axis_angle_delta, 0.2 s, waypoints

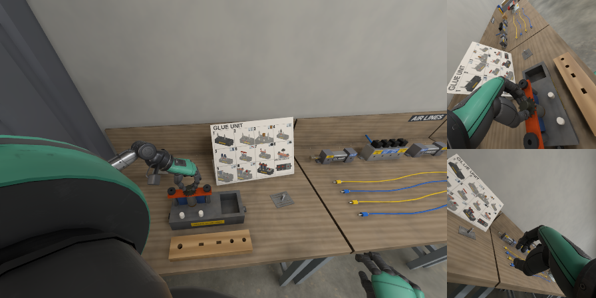R 365 -168 184, 70 11 -71, 65 31 69, 19, tips 15 30 124, 24 64 125, 6 64 125, -10 40 66, -22 39 59. L 309 365 172, -2 0 -100, -81 58 2, 17, tips 13 -28 124, 24 -60 125, 7 -60 125, -10 -43 56, -21 -42 51. Base. Head 34 40. Camera 73 48 667, 63 44 -64, 56 -83 0

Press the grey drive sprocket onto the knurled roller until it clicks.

right position: 0.0 0.0 0.0; gripper: 2.0; ring: 0.0 0.0 0.0; little: 0.0 0.0 0.0
left position: 0.0 0.0 0.0; rotation: 0.11 0.99 -0.05 0.3; gripper: 0.4; thumb: 0.0 0.1 0.0; index: 0.0 -0.1 0.0; middle: 0.0 -0.1 0.0; ring: 0.0 0.0 0.0; little: 0.0 0.0 0.0
base: 0.0 0.0 0.0
head: -0.1 0.0
